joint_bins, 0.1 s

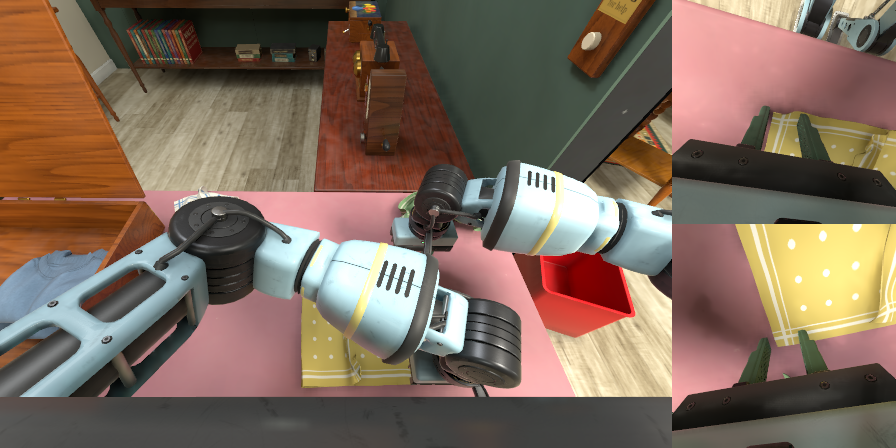R joints 96 36 -89 99 -107 81 64, 489 -163 15, 0 2 -100, 0 100 2, 38. L joints 98 -16 -103 94 72 -83 -68, 266 -162 15, 0 -1 -100, 0 100 -1, 38. Torso joints 416. Base. Head 0 52. Camera 184 0 536, 62 0 -79, 0 -100 0

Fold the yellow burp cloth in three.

128 127 128 127 128 128 128 82 128 128 128 128 128 128 128 81 128 128 128 128 128 128
